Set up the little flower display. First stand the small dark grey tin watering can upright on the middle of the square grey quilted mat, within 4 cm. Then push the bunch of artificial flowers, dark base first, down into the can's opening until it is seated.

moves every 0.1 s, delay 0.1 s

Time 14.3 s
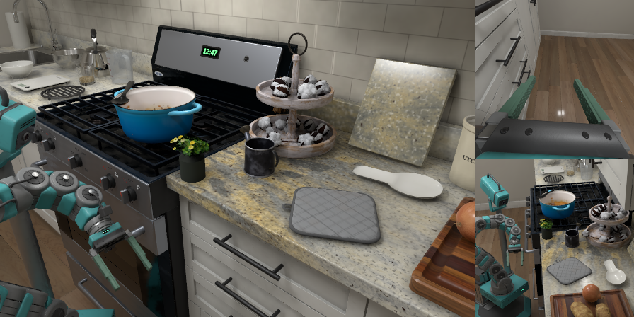C527 R437673423563550440429503429080e357621421

hold
R501498500
R501492500e500492500
R500484500e500483500
R500478500e500478500
R501474500e500477499
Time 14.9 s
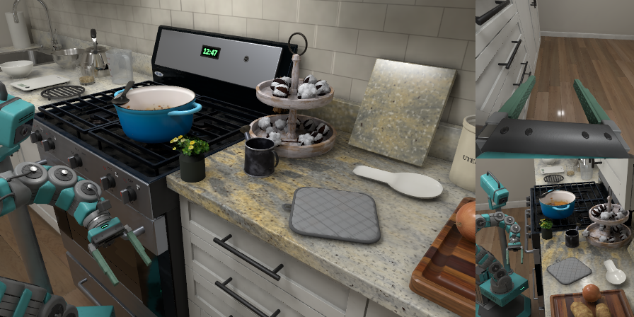C527 R437668423563550440429503429080e357617421

R501475499e500478499
R501478499e500479500
R501479500e500480500
R500481500e500481501
R500483500e500481501
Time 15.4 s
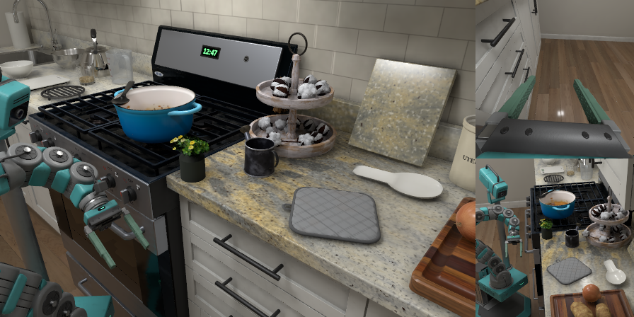C527 R437654423563550440429503429080e357605420

R501481499e500480500
R501482499e500480501
R500488500e499483502
R500495500
hold
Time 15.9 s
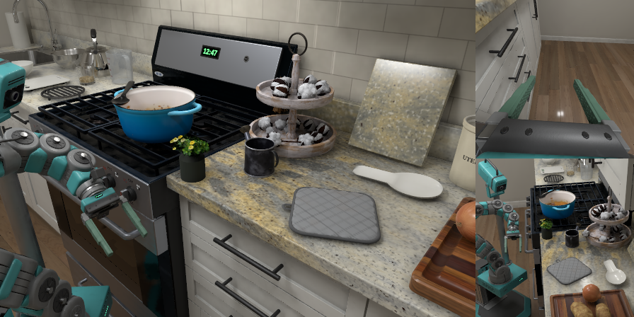C527 R437646423563549440429503429080e356595421

hold
hold
hold
R504489502500498500500e494498502
R508478504500496501500e490496503
R511467506500495501500e490493503
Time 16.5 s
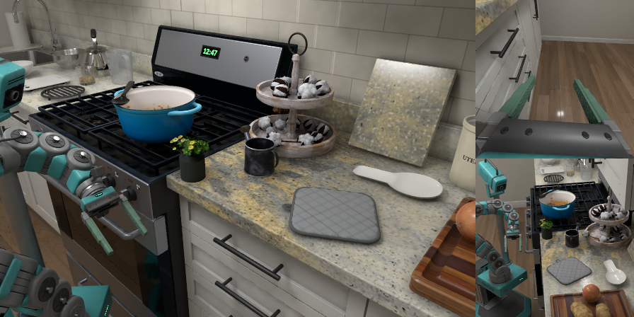C527 R437644424563550441430503428080e355594421

R514458508500493501500e492490503
R517452510500491501500e497487500
R517451510500491500500
R517450511500491500500
R518449511500491500500e520484490
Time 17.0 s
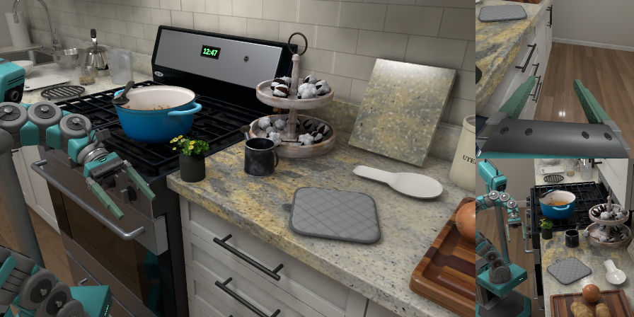C527 R445621429569552450440502420080e354587421

R519451512499491500500e527485490
R522453515499490501500e526486498
R526457519500489501500e522486508
R530461523500488500500e515487518
R534468528499489500500e516489525
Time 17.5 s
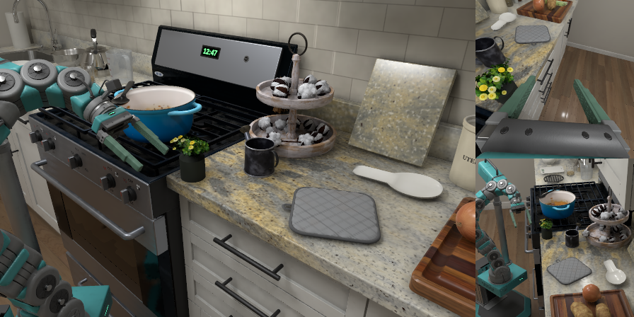C527 R456595437576554463456501410080e367579420

R537476531499489500500e525491524
R541486534500489500500
R542493535501489500500
R541502537500490500500
R540507536500491500500
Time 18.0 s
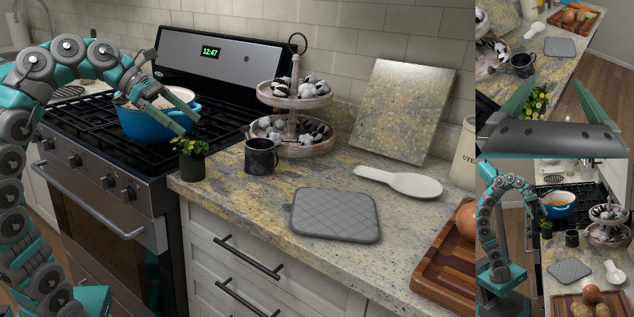C527 R476584454580556479475500403080e382574433

R539510536500491500500
R537511534500491500500
R531510528500492500500
R523508523501494499500
R512504512501497499500
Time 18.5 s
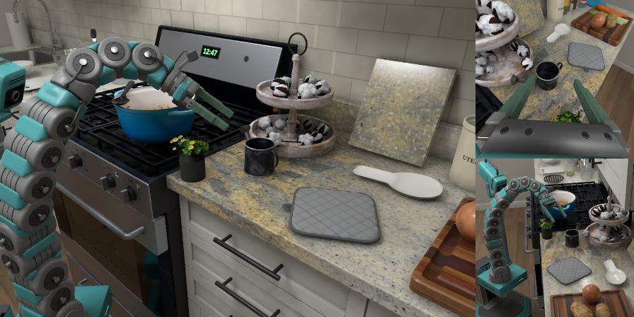C527 R497589473581558491490499401080e399576445

hold
hold
hold
hold
hold
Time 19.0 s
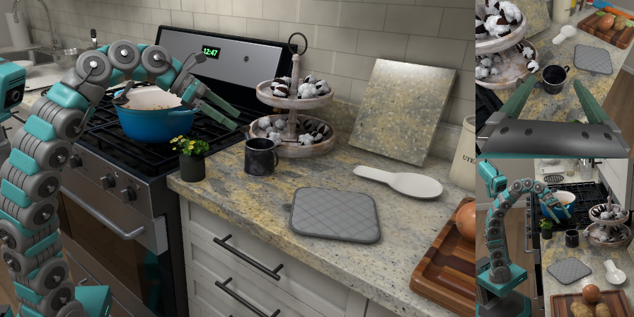C527 R500590476582557494492500400080e401577446

R499499499
R499498499
hold
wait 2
R501509498500499500500
R503518498
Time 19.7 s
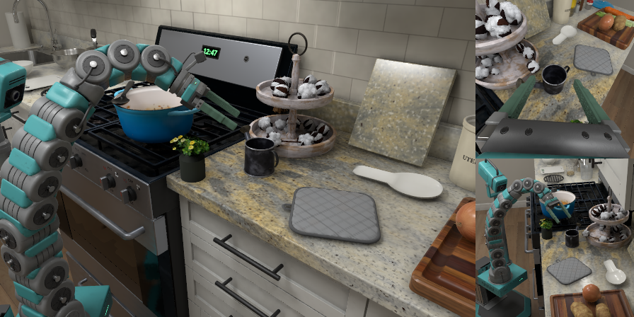C527 R500590476582557494492500400080e401577446

R510523498
R516526498
R520525498
R520521498e518509497
R516515497e515507497
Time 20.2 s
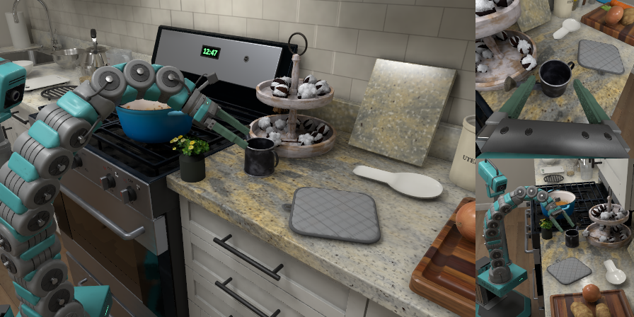C527 R508604475582557494493500400080e405580442

R511509498
R509506498
R508505499
R508505499
R507504498
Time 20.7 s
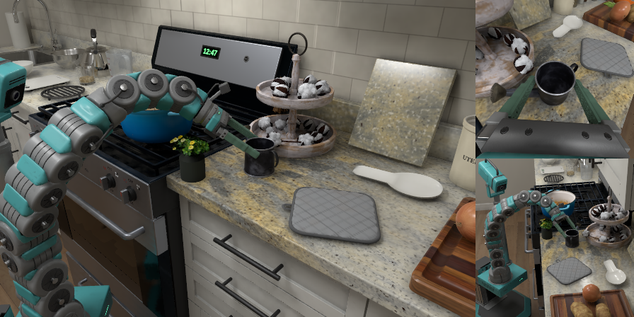C527 R514609475582558494493500400080e411583442

R504502498
hold
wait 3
R499500499500500500493
hold
hold
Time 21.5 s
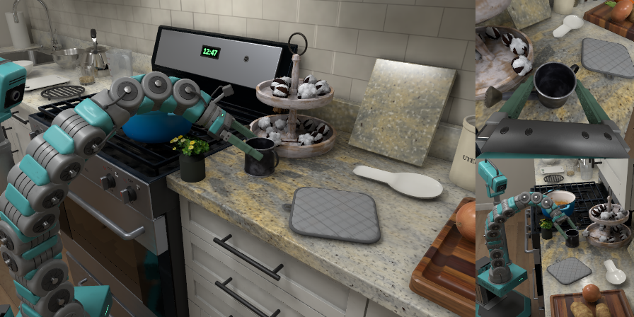C527 R516610475582557494493500400080e412584442

hold
hold
hold
R500493498
R500484498
R506478491500501500500
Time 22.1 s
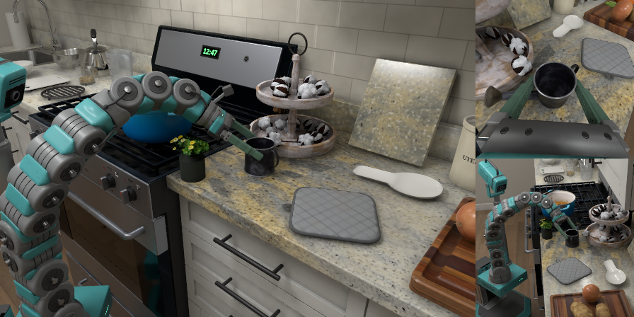C527 R516609475582558494493500400079e412584442

R515477479500502499500
R523484469500503499500
R527492462500504499500
R529497458500504499500
R529499458500504499500
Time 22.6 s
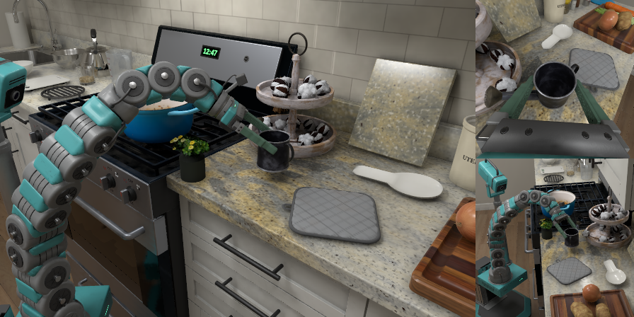C527 R526600462581558491489500401079e419584443

R530499458500504499500
R530500458500504499500
R526498462500503499500
R520499472499503499500
R515498478e520508509
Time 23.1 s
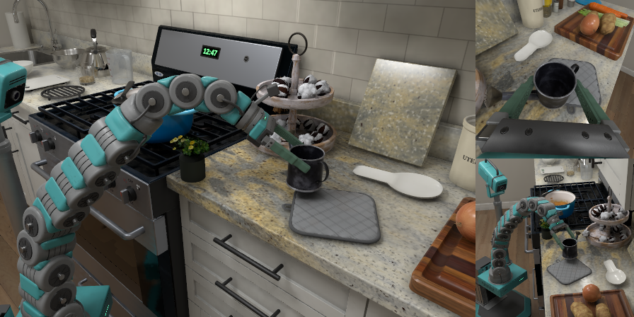C527 R542601440580558487484501401079e433589443

R513498481499502499500e518506504
R514499479500502500500e518505496
R516503478500502500500e519504490
R517505475501502499500e518504486
R514508480501501499500e511503485
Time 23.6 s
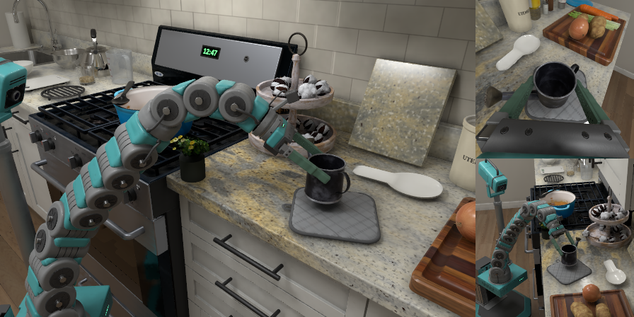C527 R550601428580558482479499402079e443593444

R507511488e501500486
R502511494e496499489
R500508499e496499493
R499507499e499500496
Re500500498
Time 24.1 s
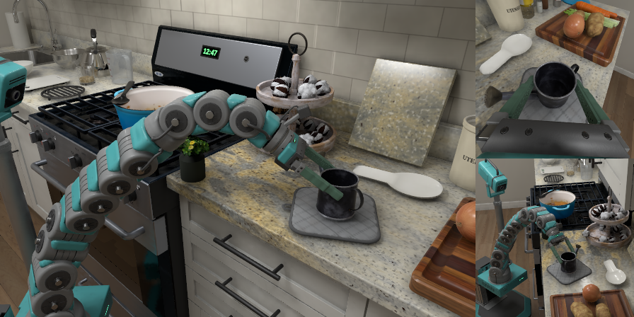C527 R555607422580557482478500402079e444593437

hold
hold
R499499499500500500510
hold
hold
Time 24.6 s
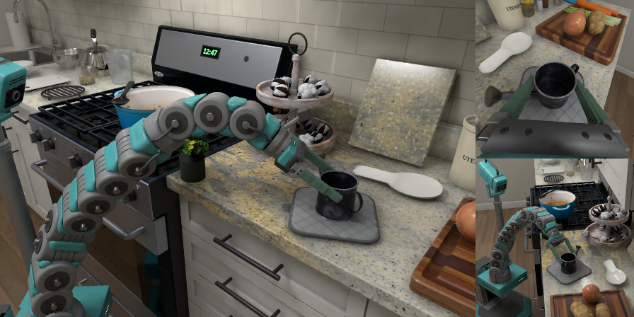C527 R555608423580557482478501402079e443593437

hold
hold
hold
Re505505506
hold
R495497501
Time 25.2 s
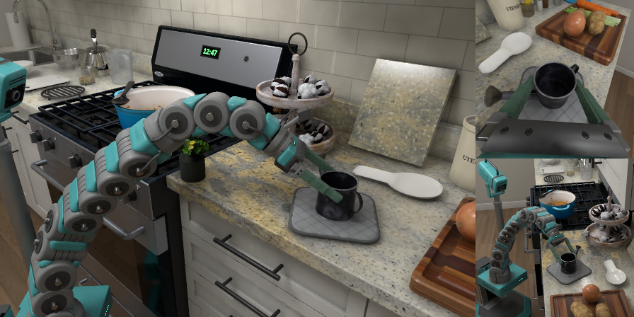C527 R555607423580557483478501402080e444594437

R489493500
R483489502
R479486504
R472479505
R464474507
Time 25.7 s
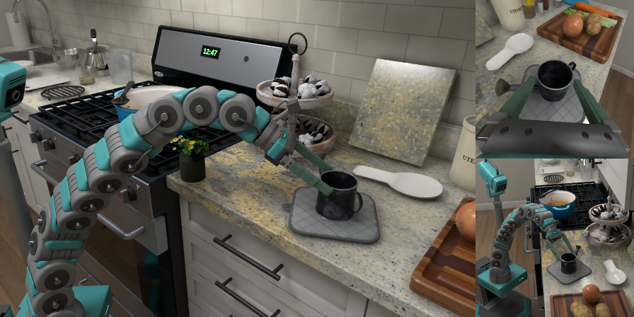C527 R548603424580557482478501402080e437590436

R458475508500499499500
R457477509500497498500
R455481509500496497500
R455484510500495495500
R453487511501495495500
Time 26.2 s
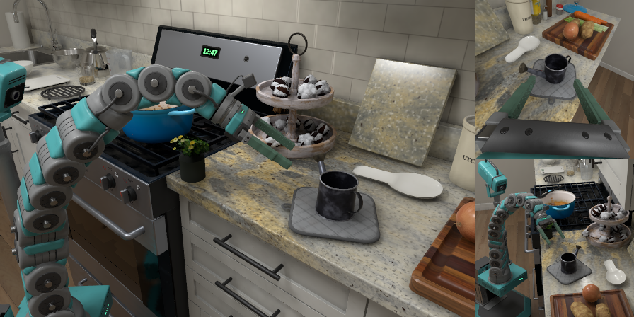C527 R526591429583554484481500402080e414580430

R450490512501495495500
R448495512500494495500e445500478
R447499512500494494500
R448502512501494494500
R448504512501494495500
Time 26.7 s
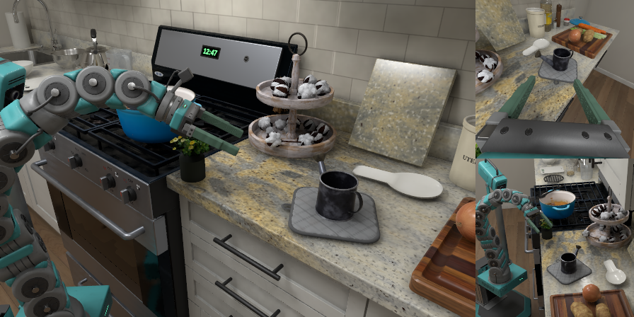C527 R499586436590543492490501400080e383578420

R449504513500493496500
R448505513500494496500
R448505513501494495500
R448505513501494495500
R450506515500494495500
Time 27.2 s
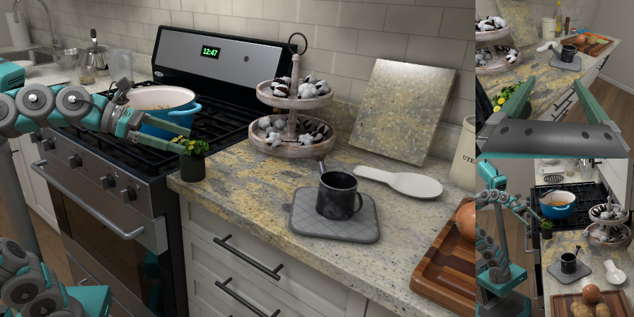C527 R469589443595532501500502400080e353585414

R455512520500493495500
R463516523500493495500
R476517523500494496500
R487520524500496498500
R491519524500496498500
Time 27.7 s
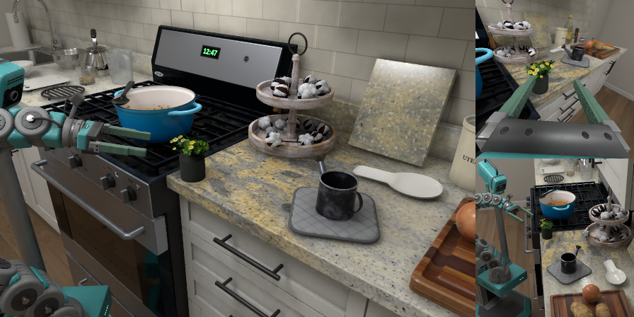C527 R447596453597521510510501401080e330597414

R493518521500496498500
R496519518500497499500
R498512513500498499500
R499504506
R501501501
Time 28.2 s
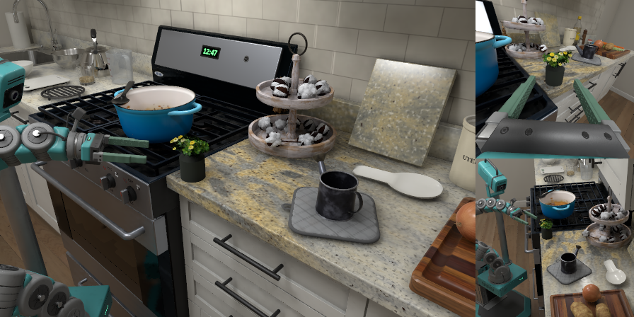C527 R444605463597517515515500401080e327608419

hold
hold
hold
hold
R502501499
hold
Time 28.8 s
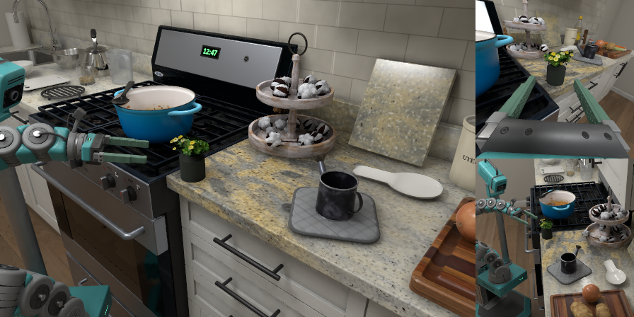C527 R444606464597517515516500401080e327608419

hold
R503500500
R512502500
R521504500
R528505501
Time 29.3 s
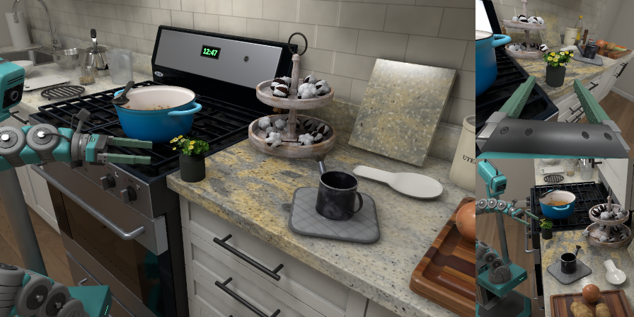C527 R447606464597517515516500401080e328606421

R532505502e519483516
R535507503e524484517
R538507505e526487523
R534506504e524490523
R527505503
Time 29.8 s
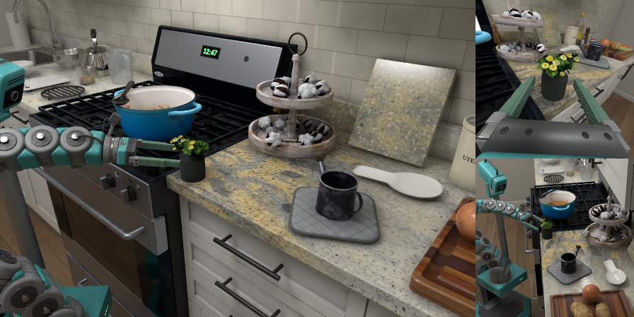C527 R465610466597518515515500401080e339597432

R519504502
R514503500
R508501500
R504500500
hold
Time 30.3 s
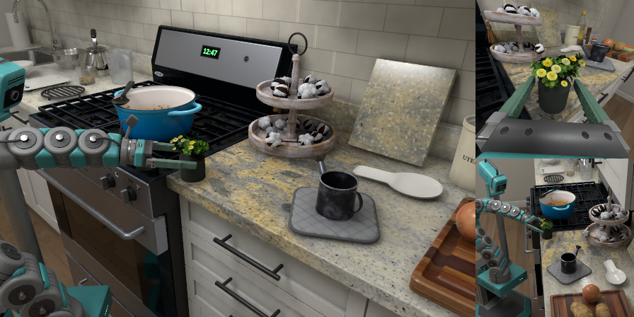C527 R473611467597518515515500401080e347595438

hold
R501500499500499500493
hold
hold
hold
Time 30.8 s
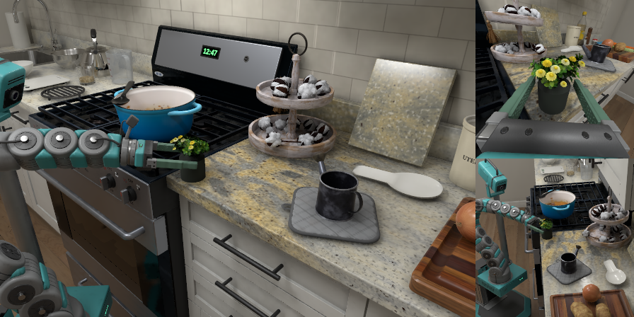C527 R473611467597517516516500401075e347595437

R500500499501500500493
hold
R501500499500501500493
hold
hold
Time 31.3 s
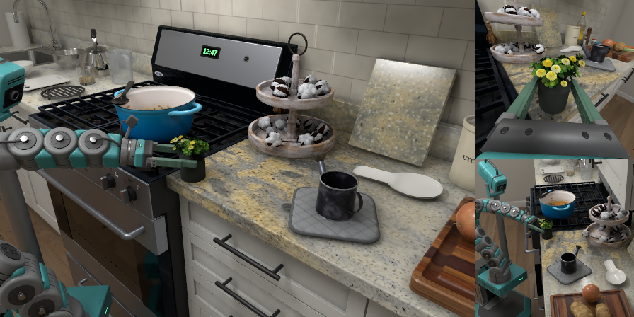C527 R473611467597517515516500401065e347595438

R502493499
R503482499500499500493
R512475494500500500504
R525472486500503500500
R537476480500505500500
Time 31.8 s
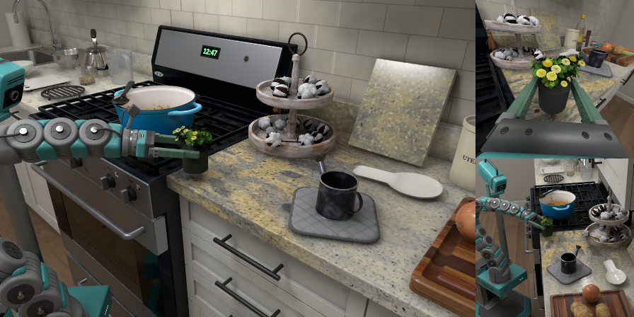C527 R477603465597518515515500401065e350591434

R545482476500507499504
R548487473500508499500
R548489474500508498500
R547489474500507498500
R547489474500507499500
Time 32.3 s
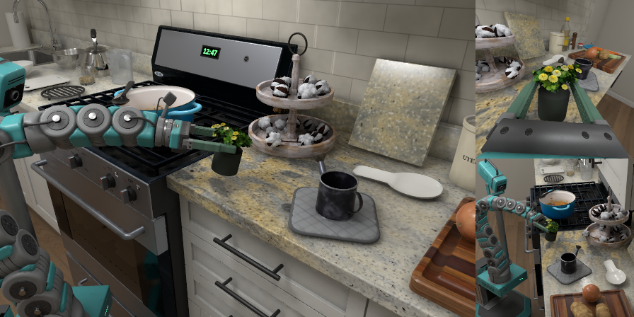C527 R502594452598518503503500400065e371584434

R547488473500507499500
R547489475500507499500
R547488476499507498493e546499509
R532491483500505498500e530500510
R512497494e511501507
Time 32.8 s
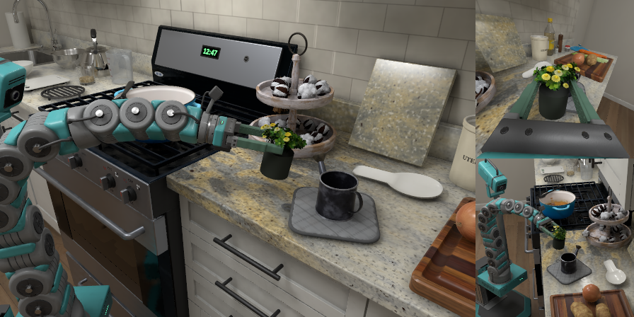C527 R527589438598519491491500400059e397582434

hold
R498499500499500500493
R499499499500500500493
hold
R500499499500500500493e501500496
